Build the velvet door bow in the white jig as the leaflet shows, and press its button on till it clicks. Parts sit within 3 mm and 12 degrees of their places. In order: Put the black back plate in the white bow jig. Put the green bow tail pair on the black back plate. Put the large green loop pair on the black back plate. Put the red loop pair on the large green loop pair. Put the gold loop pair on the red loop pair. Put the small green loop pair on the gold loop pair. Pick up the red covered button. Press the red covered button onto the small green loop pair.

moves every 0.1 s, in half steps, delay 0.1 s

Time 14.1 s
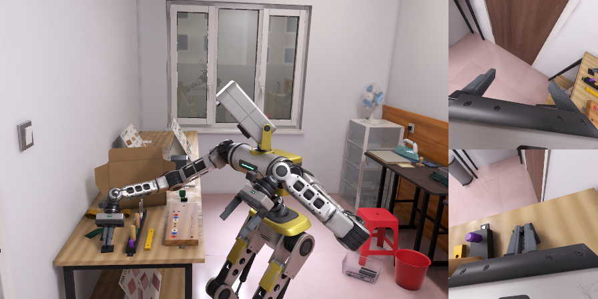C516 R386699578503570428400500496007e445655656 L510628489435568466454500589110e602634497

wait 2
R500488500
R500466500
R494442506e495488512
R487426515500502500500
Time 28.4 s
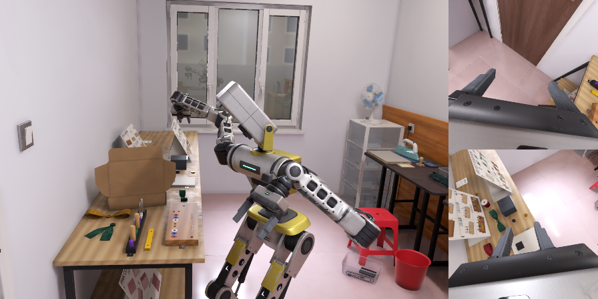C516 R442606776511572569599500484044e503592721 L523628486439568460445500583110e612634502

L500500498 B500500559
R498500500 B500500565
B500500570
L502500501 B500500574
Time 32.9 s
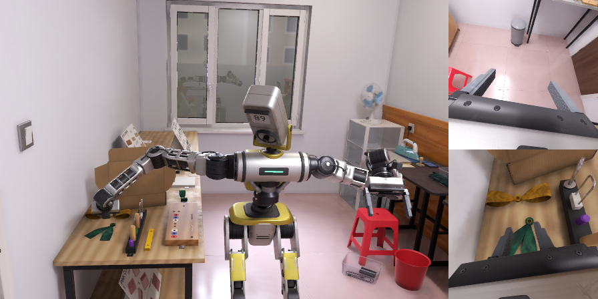C516 R374688624483570570597500523044e430619631 L639628516496568427400500506110e680634598

hold
hold
R500500500
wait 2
R501512515500500500506
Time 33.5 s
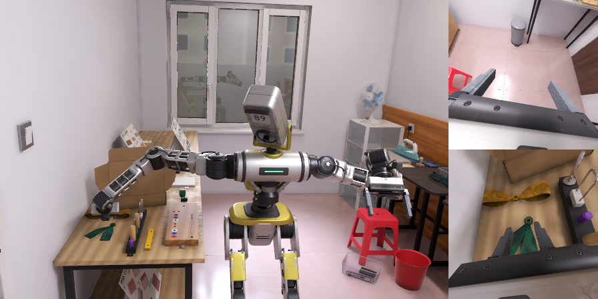C516 R375690624485570570598500521044e429619630 L639628516496568427400500506110e680634598

R502524530500502500500
R503530537
R504532534
R502532530
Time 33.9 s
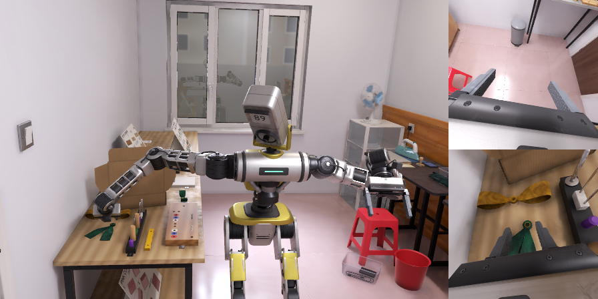C516 R375694630486570570598500520050e430620632 L639628516496568427400500506110e680634598

R502530526
R502526517500502500500e504514503
R502520508e503516501
R501512502
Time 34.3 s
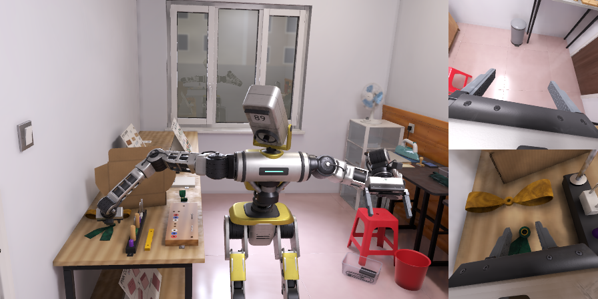C516 R375701635486570570598500520050e431623633 L639628516496568427400500506110e680634598

hold
hold
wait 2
R500500500500500500460
R500500500500500500460
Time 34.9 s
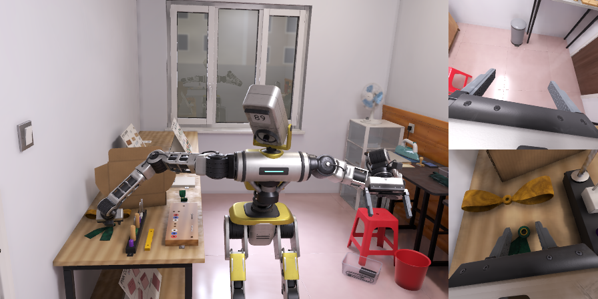C516 R375702635486570570598500519050e431624633 L639628516496568427400500506110e680634598

R500500500500500500460
R500500500500500500476
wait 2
R500486500
R500464500
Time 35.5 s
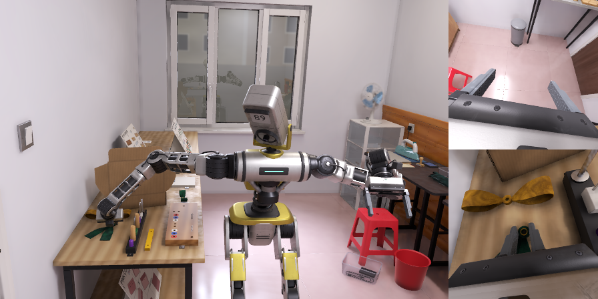C516 R375702635486570570598500519024e431624633 L639628516496568427400500506110e680634598

R499444498499494498500
R495430494497484499500
R490416485495476498500e523460538
R485406474495470498500
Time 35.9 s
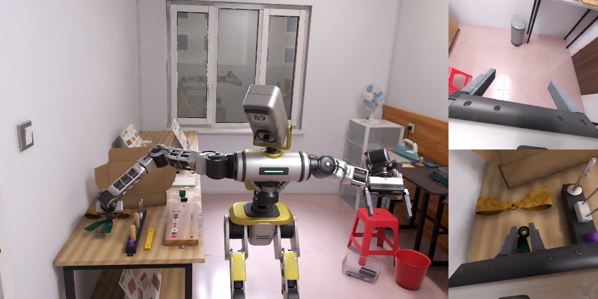C516 R375691635482571569597500525024e433617637 L639628516496568427400500506110e680634598

R482402464496470497500
R481402458497472499500
R479404454497472499500e510466506
R480406452499472498500e504474500
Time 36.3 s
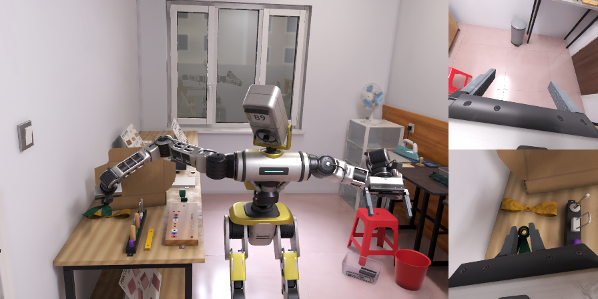C516 R371669627469573560589500546024e437607642 L639628516496568427400500505110e680634598

R480408447499474498500e497478490
R478410444497474499500
R477412440497472499500
R478412439499472498500
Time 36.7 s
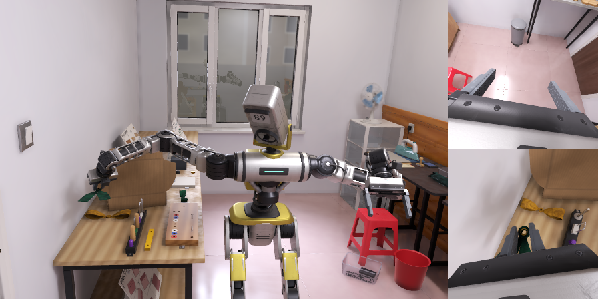C516 R367648615458575552577500563024e437602641 L639628516496568427400500506110e680634598

R482414437500472500500
R483414435500472500500
R485416438500472500500e487486469
R488418441500472500500
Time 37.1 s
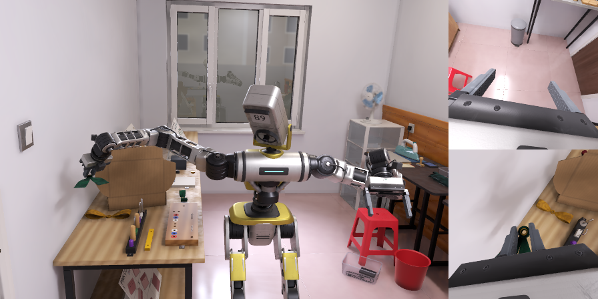C516 R363628601449575541562499579024e435596635 L639628516496568427400500505110e680634598

R492424448499474503500
R497430454499476503500
R500438464502478504500
R503448474502482504500
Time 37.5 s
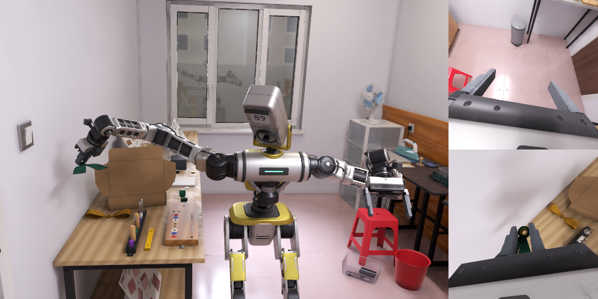C516 R361611589441575530545500589024e433592629 L639628516496568427400500506110e680634598

R504458482500486504500
R504468489501490506500
R502480495503492505500
hold
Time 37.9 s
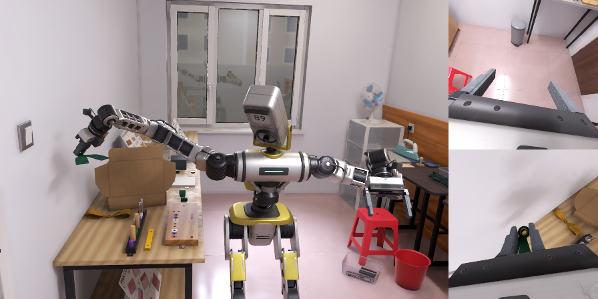C516 R362602585435573524534500594024e434589628 L639628516496568427400500506110e680634598

hold
hold
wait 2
B495500500
B486500501
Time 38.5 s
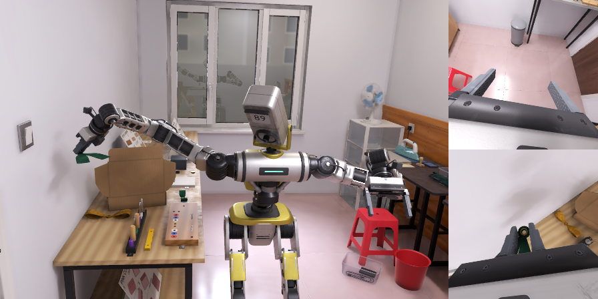C516 R362601585434572523533499595024e434589628 L639628516496568427400500506110e680634598

B476500502
B467500504
B458500504
B450500505
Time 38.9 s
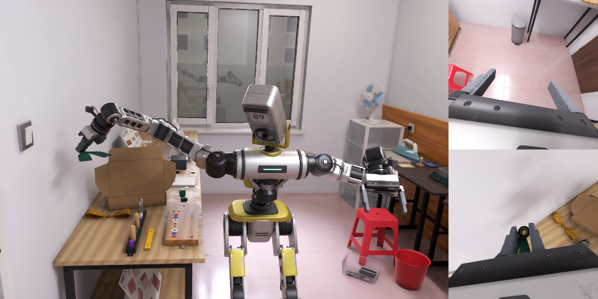C516 R362601593434572523532499595024e433589637 L639628525497568427400500505110e679634609

B444500505
B440499506
B437499506
B434500507
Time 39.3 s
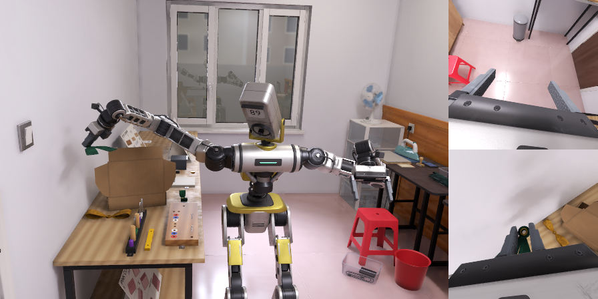C516 R360601614434572522531499595024e431589659 L638628551498568427400500503110e677634635

B433500507
B434499507
B437499506
B440500506
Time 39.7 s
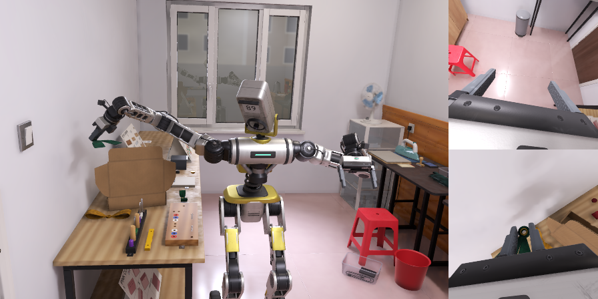C516 R357600640433572520528500596024e427589686 L637628583499568427400500501110e674634667

B445500505
B451500505
B459500504
B467500503
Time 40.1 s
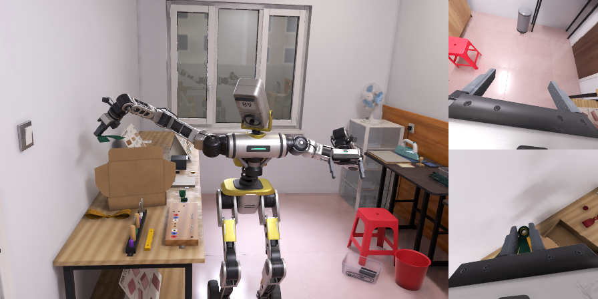C516 R355601661433572519527500596024e424589709 L635628609501568427400500500110e671634694

B476500502
B485500502
R501500497 B495500500
B500500496
